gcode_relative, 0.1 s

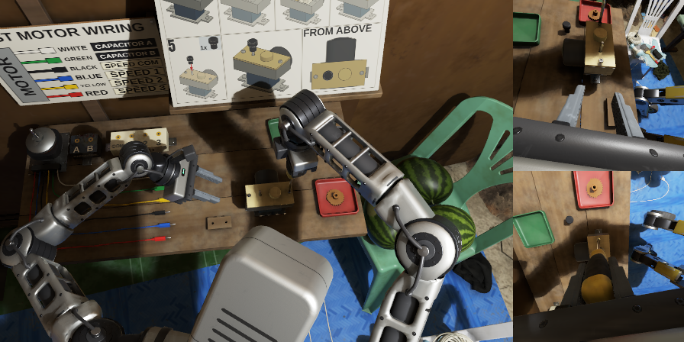R 484 -41 1012, 0 -1 -100, -90 -43 0, 29. L 441 131 888, 9 -73 -68, -99 -13 0, 40. Base. Camera 77 -43 1860, 40 8 -91, 20 -98 0

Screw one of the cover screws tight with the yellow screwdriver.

T1 G91 G1 X0.0 Y0.0 Z0.0 A0.0 B0.0 C0.0 S18.8
